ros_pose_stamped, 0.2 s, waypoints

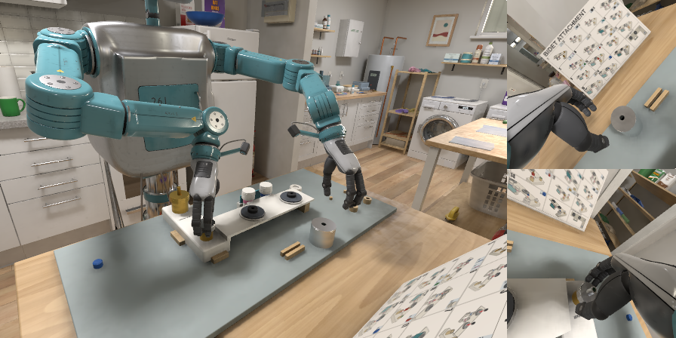R 476 -135 86, 2 -2 -100, 66 -76 3, 43, tips 15 17 125, 24 74 126, 6 75 126. L 640 133 126, 2 -1 -100, -97 26 -2, 52, tips 15 -13 125, 24 -80 126, 6 -80 125. Base. Camera 898 -439 436, -63 67 -39, 71 70 5
right_pose: {position: {x: 0.4761, y: -0.1345, z: 0.0864}, orientation: {x: 0.937, y: 0.350, z: 0.003, w: 0.014}}
right_gripper: {position: 0.0428}
right_thumb: {thumb_x: 0.0147, thumb_y: 0.0167, thumb_z: 0.1247}
right_index: {index_x: 0.0243, index_y: 0.0744, index_z: 0.1260}
right_middle: {middle_x: 0.0060, middle_y: 0.0747, middle_z: 0.1256}
left_pose: {position: {x: 0.6398, y: 0.1330, z: 0.1255}, orientation: {x: -0.608, y: 0.794, z: -0.008, w: 0.007}}
left_gripper: {position: 0.0521}
left_thumb: {thumb_x: 0.0154, thumb_y: -0.0133, thumb_z: 0.1248}
left_index: {index_x: 0.0240, index_y: -0.0804, index_z: 0.1257}
left_middle: {middle_x: 0.0060, middle_y: -0.0804, middle_z: 0.1255}
base: {forward: 0.0000, left: 0.0000, turn_left: 0.000}

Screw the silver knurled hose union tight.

right_pose: {position: {x: 0.4753, y: -0.1351, z: 0.0865}, orientation: {x: 0.836, y: 0.549, z: 0.006, w: 0.013}}
right_gripper: {position: 0.0451}
right_thumb: {thumb_x: 0.0147, thumb_y: 0.0162, thumb_z: 0.1247}
right_index: {index_x: 0.0243, index_y: 0.0770, index_z: 0.1260}
right_middle: {middle_x: 0.0060, middle_y: 0.0769, middle_z: 0.1255}
left_pose: {position: {x: 0.6397, y: 0.1329, z: 0.1266}, orientation: {x: -0.607, y: 0.795, z: -0.005, w: 0.005}}
left_gripper: {position: 0.0523}
left_thumb: {thumb_x: 0.0156, thumb_y: -0.0130, thumb_z: 0.1248}
left_index: {index_x: 0.0240, index_y: -0.0806, index_z: 0.1257}
left_middle: {middle_x: 0.0059, middle_y: -0.0805, middle_z: 0.1254}
base: {forward: -0.0001, left: 0.0003, turn_left: 0.000}
